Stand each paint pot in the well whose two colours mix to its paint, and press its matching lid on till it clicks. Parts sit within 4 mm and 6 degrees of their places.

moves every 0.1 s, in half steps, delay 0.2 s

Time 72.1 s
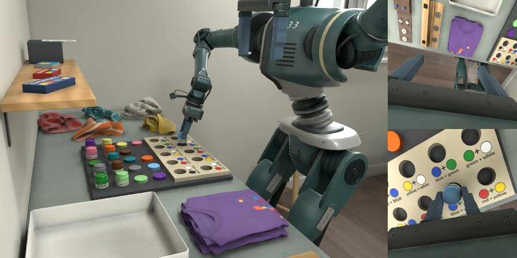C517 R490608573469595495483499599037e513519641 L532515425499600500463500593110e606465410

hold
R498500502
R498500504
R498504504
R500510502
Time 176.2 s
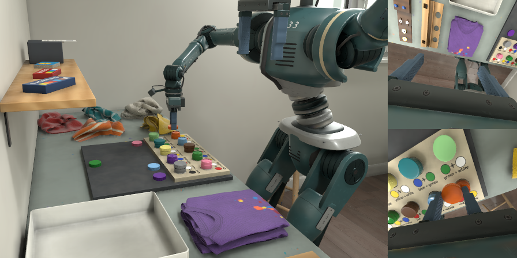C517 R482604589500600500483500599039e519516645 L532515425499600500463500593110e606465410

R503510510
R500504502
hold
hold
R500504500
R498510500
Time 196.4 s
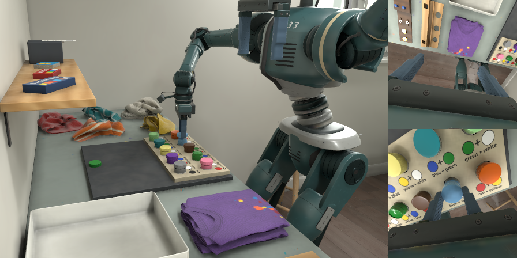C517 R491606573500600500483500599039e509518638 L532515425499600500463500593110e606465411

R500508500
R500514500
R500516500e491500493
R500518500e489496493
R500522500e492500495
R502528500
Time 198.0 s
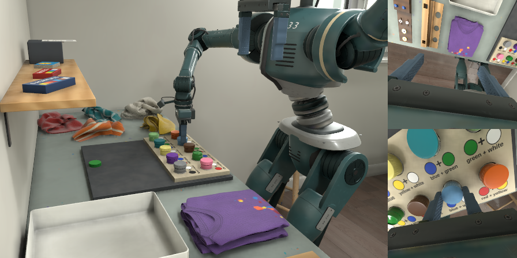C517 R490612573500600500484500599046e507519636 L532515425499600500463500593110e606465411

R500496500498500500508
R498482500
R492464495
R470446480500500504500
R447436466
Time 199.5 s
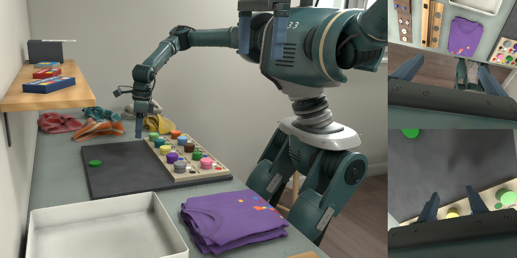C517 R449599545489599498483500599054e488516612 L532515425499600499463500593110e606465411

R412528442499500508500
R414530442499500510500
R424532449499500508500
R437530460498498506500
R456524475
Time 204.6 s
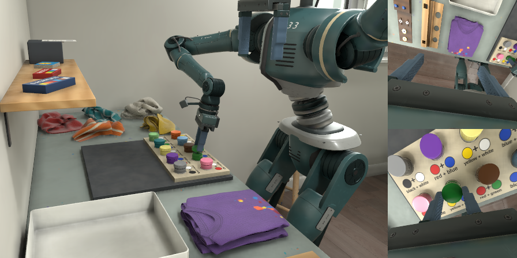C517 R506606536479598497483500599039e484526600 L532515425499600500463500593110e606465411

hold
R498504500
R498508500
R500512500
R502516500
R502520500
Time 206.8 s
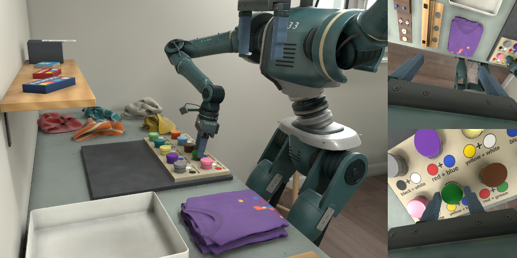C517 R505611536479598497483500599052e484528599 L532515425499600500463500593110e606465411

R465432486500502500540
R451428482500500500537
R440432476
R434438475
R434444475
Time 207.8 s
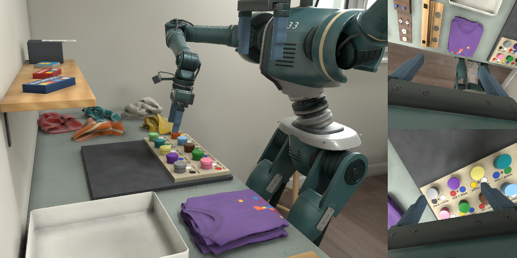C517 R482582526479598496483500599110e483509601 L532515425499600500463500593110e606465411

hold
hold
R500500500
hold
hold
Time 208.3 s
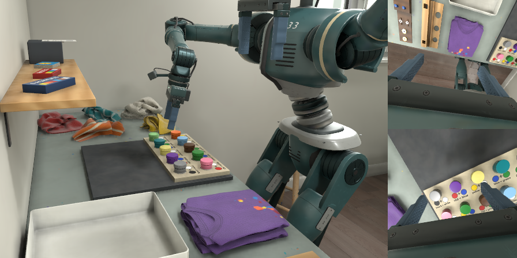C517 R481581526479598496483500599110e483509601 L532515425499600500463500593110e606465411

hold
hold
hold
hold
hold
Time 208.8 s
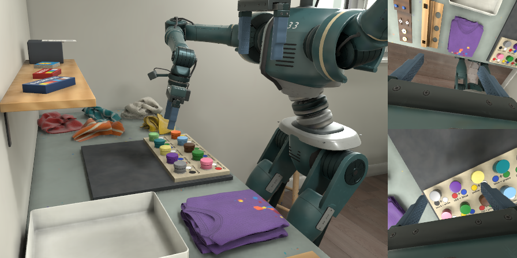C517 R481581526479598496483500599110e483509601 L532515425499600500463500593110e606465411

done
